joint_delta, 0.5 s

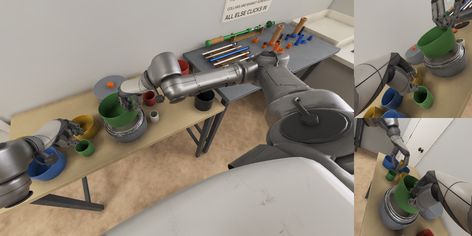R joints 50 56 -63 135 43 -50 35, 525 -46 171, 12 18 -98, 51 84 21, 0, tips 17 41 134, 24 57 135, 6 55 134, -12 58 131. L joints 48 74 -81 136 6 -47 83, 524 178 123, 17 -16 -97, -88 41 -22, 15, tips 16 -35 134, 25 -66 135, 6 -66 135, -11 -67 131. Torso joints 736. Base. Camera 119 -33 623, 50 -27 -82, -47 -88 0

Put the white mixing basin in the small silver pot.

R498500501500498502500500t494517494i499490496m500497498r500497499 L502522506520561349604499t500500500i500499500m500500500r500500499 B500500500
